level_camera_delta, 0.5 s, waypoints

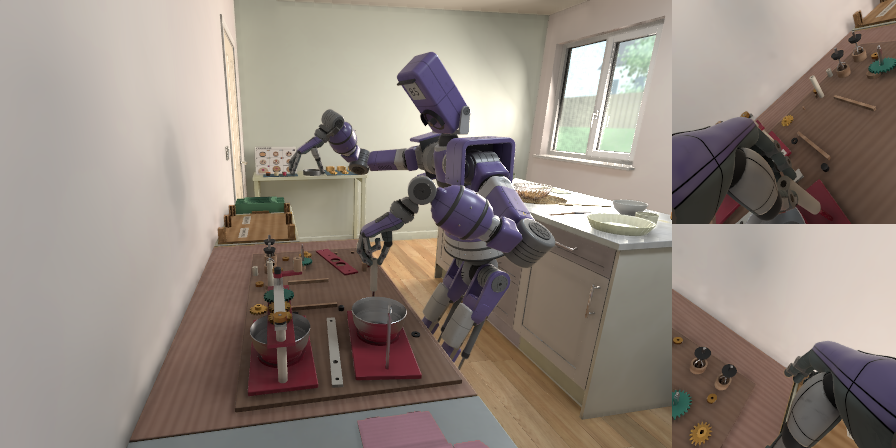R -112 199 1445, 0 100 0, -98 0 -17, 96, tips 15 -12 123, 21 106 124, 4 106 125, -13 107 122. L 102 358 906, -2 100 0, 100 2 -8, 9, tips 15 -33 124, 23 -58 125, 6 -58 125, -10 -43 56. Base. Camera 542, 0 28 96, 100 0 0

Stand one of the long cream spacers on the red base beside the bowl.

R500500500t500500500i500500500m500500500r500500500 L501550500500500500491t500486495i498508497m500508497r500501501 B500500500
